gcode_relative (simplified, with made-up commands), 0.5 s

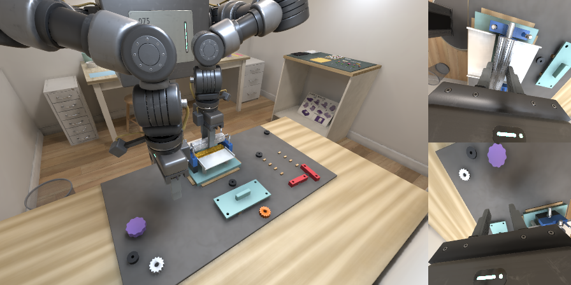R 568 -165 141, 0 -1 -100, -100 0 0, 40. L 409 17 110, 0 1 -100, 100 4 0, 30. Base. Camera 880 -238 497, -69 41 -59, 50 87 1

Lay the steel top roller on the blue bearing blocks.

T2 G91 G1 X0.2 Y0.1 Z-14.0 A0.0 B0.0 C0.0 S0.0
